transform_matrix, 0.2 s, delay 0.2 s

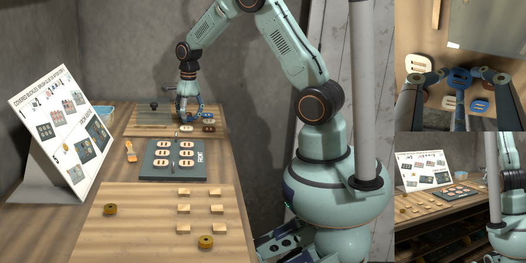R 360 -306 35, 1 0 -100, -26 -96 0, 47, tips 0 -32 146, 27 15 146, -27 16 146. Base. Camera 361 1170 539, -3 -93 -36, -100 2 3
matrix: 0.964 -0.265 0.008 0.360 -0.265 -0.964 -0.005 -0.306 0.009 0.002 -1.000 0.035; gripper: 0.047; thumb: 0.000 -0.032 0.146; index: 0.027 0.015 0.146; middle: -0.027 0.016 0.146
base: 0.000 0.000 0.000

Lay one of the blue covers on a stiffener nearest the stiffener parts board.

matrix: 0.964 -0.264 0.008 0.363 -0.264 -0.964 -0.005 -0.283 0.009 0.002 -1.000 0.083; gripper: 0.032; thumb: 0.000 -0.023 0.144; index: 0.016 0.009 0.142; middle: -0.015 0.009 0.142
